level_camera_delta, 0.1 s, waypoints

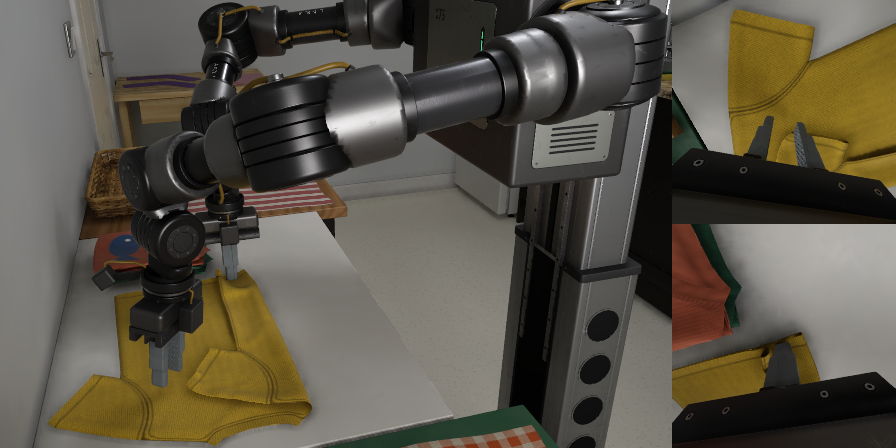R -207 555 1059, 0 100 0, 96 0 27, 0. L -243 530 723, -12 99 -3, 28 6 96, 30. Base. Camera 574, -1 40 92, 100 2 0

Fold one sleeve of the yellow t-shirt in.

R511500503501501500501 L477492496499494506500 B500500500
